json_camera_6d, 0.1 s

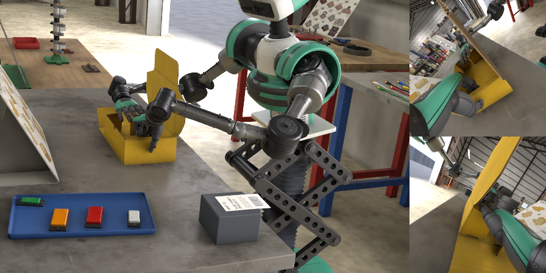R -224 -17 1986, 27 95 -14, 22 -21 -95, 30, tips 49 103 78, 27 143 97, 4 153 102, -17 145 97, -40 123 86. L -163 30 1753, -15 88 45, 36 47 -80, 4, tips 15 -37 123, 23 -57 124, 6 -56 124, -10 -43 57, -22 -41 52. Base. Camera 688, 9 -94 -34
{"right": {"position": [-0.224, -0.017, 1.986], "rotation": [0.937, -0.226, 0.267, 0.222, -0.208, -0.953], "gripper": 0.030, "thumb": [0.049, 0.103, 0.078], "index": [0.027, 0.143, 0.097], "middle": [0.004, 0.153, 0.102], "ring": [-0.017, 0.145, 0.097], "little": [-0.040, 0.123, 0.086]}, "left": {"position": [-0.163, 0.030, 1.753], "rotation": [0.922, -0.042, 0.385, 0.358, 0.473, -0.805], "gripper": 0.004, "thumb": [0.015, -0.037, 0.123], "index": [0.023, -0.057, 0.124], "middle": [0.006, -0.056, 0.124], "ring": [-0.010, -0.043, 0.057], "little": [-0.022, -0.041, 0.052]}, "base": [0.000, 0.000, 0.000]}

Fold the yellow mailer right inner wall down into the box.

{"right": {"position": [-0.224, -0.019, 1.985], "rotation": [0.936, -0.224, 0.271, 0.226, -0.208, -0.952], "gripper": 0.031, "thumb": [0.049, 0.102, 0.080], "index": [0.027, 0.143, 0.097], "middle": [0.004, 0.153, 0.102], "ring": [-0.017, 0.144, 0.098], "little": [-0.040, 0.122, 0.086]}, "left": {"position": [-0.162, 0.032, 1.755], "rotation": [0.922, -0.043, 0.385, 0.358, 0.473, -0.805], "gripper": 0.000, "thumb": [0.015, -0.046, 0.120], "index": [0.022, -0.055, 0.123], "middle": [0.006, -0.051, 0.122], "ring": [-0.011, -0.043, 0.056], "little": [-0.022, -0.042, 0.051]}, "base": [0.000, 0.000, 0.000]}
